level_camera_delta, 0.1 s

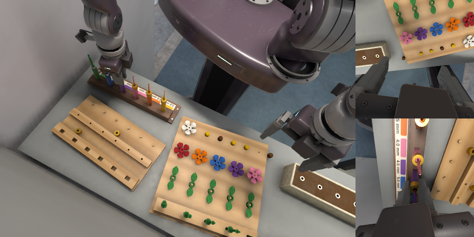R -128 546 382, 0 100 0, -19 0 -98, 16. L 285 417 127, 1 100 0, -71 1 70, 94. Base. Camera 663, 9 91 41, 99 -10 0

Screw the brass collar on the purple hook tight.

R500501500501555500484 L500500500500500500500 B500500500
